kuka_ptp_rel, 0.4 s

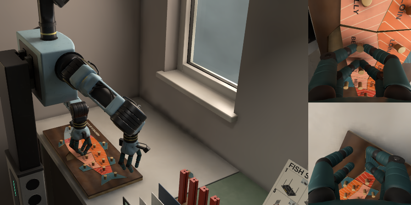R joints 39 76 -89 128 47 -62 -146, 267 -274 898, 0 0 -100, -88 -48 0, 23, tips 19 -20 131, 19 20 131, -19 19 131, -19 -19 131. L joints 20 17 -93 112 20 -93 -82, 151 -15 865, 0 0 -100, 100 7 0, 7, tips 19 13 130, 19 -11 131, -19 -6 131, -19 6 131. Torso joints 862. Base. Camera -408 -1441 1872, 50 74 -44, 84 -55 3

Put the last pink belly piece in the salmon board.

R: GRIP(23.4)
L: PTP_REL {A1 0.03, A2 -0.14, A3 -0.10, A4 -0.36, A5 0.03, A6 0.20, A7 -0.23}
L: GRIP(0.0)
